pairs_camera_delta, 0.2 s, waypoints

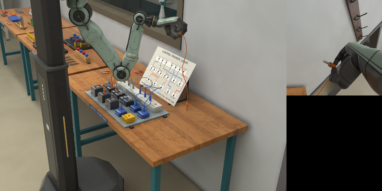R 223 -335 2001, 62 76 19, 78 -57 -26, 1, tips 21 41 128, 24 68 131, 8 54 76, -13 52 68. Base. Camera 1078, 1 -90 -44

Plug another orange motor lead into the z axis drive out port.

position x=+0 y=-33 z=-16 rotation rx=+0.0 ry=-0.1 rz=-0.1 grip=-1 thumb thumb_x=+2 thumb_y=+11 thumb_z=-4 index index_x=+1 index_y=-10 index_z=-5 middle middle_x=+0 middle_y=-1 middle_z=+1 ring ring_x=+0 ring_y=+0 ring_z=+0 | base forward=-1 left=+0 turn_left=+0.0
